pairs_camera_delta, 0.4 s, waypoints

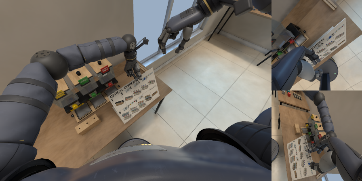R 138 -160 394, 0 52 85, -100 -7 4, 35, tips 15 22 125, 24 71 125, 6 71 125, -10 40 66, -22 39 60. L 19 -79 625, 42 84 34, 41 15 -90, 22, tips 15 -28 124, 24 -65 125, 6 -65 125, -10 -41 66, -21 -39 59. Base. Camera 1598, 0 -52 -85

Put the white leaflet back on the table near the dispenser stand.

R: position x=-1 y=+0 z=+0 rotation rx=+0.1 ry=+0.0 rz=+0.0 grip=-1 thumb thumb_x=+0 thumb_y=+0 thumb_z=+0 index index_x=+0 index_y=+0 index_z=+0 middle middle_x=+0 middle_y=+0 middle_z=+0 ring ring_x=+0 ring_y=+0 ring_z=+0 little little_x=+1 little_y=+0 little_z=-1 | L: position x=+5 y=+2 z=-9 rotation rx=-0.3 ry=+0.2 rz=+0.0 grip=+1 thumb thumb_x=+0 thumb_y=+0 thumb_z=+0 index index_x=+0 index_y=+0 index_z=+0 middle middle_x=+0 middle_y=+0 middle_z=+0 ring ring_x=+0 ring_y=+0 ring_z=+0 little little_x=+0 little_y=+0 little_z=+0 | base forward=+0 left=+0 turn_left=+0.0
